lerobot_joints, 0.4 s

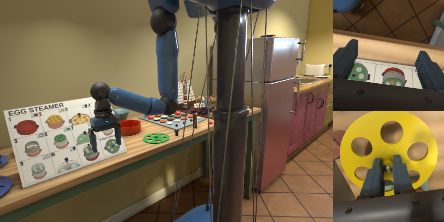R joints 59 37 56 0 -93 -59, 377 -704 88, 1 -1 -100, 0 100 -1, 19. L joints 82 -7 122 0 -115 -82, 121 513 107, 0 1 -100, 0 100 1, 94. Torso joints 809. Base. Camera -663 811 446, 76 -60 -25, -63 -78 -5
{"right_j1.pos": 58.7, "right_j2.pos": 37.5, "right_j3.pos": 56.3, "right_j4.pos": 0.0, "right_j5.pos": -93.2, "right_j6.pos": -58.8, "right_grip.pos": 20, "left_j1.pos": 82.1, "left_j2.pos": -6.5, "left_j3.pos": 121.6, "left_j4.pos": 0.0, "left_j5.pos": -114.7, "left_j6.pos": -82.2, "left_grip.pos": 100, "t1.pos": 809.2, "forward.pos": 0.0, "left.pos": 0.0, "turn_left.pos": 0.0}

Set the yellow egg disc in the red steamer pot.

{"right_j1.pos": 53.7, "right_j2.pos": 29.5, "right_j3.pos": 81.9, "right_j4.pos": 0.2, "right_j5.pos": -110.9, "right_j6.pos": -53.8, "right_grip.pos": 13, "left_j1.pos": 82.2, "left_j2.pos": -6.5, "left_j3.pos": 121.6, "left_j4.pos": 0.0, "left_j5.pos": -114.7, "left_j6.pos": -82.2, "left_grip.pos": 100, "t1.pos": 809.1, "forward.pos": 0.0, "left.pos": 0.1, "turn_left.pos": 0.0}
